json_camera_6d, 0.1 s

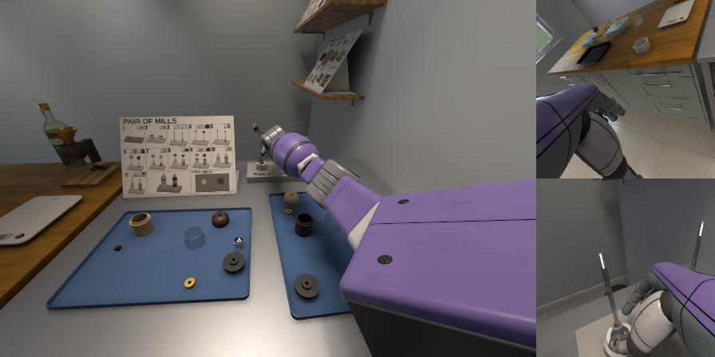R -19 -93 850, -49 46 74, 62 -41 67, 19, tips 15 22 125, 15 69 126, 7 44 66, -10 42 59. L -500 346 -176, 0 86 51, 78 32 -53, 96, tips 15 12 123, 21 -106 124, 4 -106 125, -13 -107 122. Base. Head -52 31. Camera 1343, 0 -86 -51
{"right": {"position": [-0.019, -0.093, 0.850], "rotation": [-0.609, -0.789, 0.087, 0.624, -0.409, 0.666], "gripper": 0.019, "thumb": [0.015, 0.022, 0.125], "index": [0.015, 0.069, 0.126], "middle": [0.007, 0.044, 0.066], "ring": [-0.010, 0.042, 0.059]}, "left": {"position": [-0.500, 0.346, -0.176], "rotation": [0.622, -0.403, 0.671, 0.783, 0.320, -0.534], "gripper": 0.096, "thumb": [0.015, 0.012, 0.123], "index": [0.021, -0.106, 0.124], "middle": [0.004, -0.106, 0.125], "ring": [-0.013, -0.107, 0.122]}, "base": [0.000, 0.000, 0.000], "head": [-0.900, 0.539]}

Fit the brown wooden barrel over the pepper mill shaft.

{"right": {"position": [-0.007, -0.099, 0.834], "rotation": [-0.611, -0.787, 0.085, 0.620, -0.410, 0.669], "gripper": 0.042, "thumb": [0.015, 0.006, 0.125], "index": [0.015, 0.086, 0.126], "middle": [0.006, 0.043, 0.073], "ring": [-0.010, 0.041, 0.064]}, "left": {"position": [-0.500, 0.346, -0.176], "rotation": [0.622, -0.403, 0.671, 0.783, 0.320, -0.534], "gripper": 0.096, "thumb": [0.015, 0.012, 0.123], "index": [0.021, -0.106, 0.124], "middle": [0.004, -0.106, 0.125], "ring": [-0.013, -0.107, 0.122]}, "base": [0.000, 0.000, 0.000], "head": [-0.898, 0.539]}
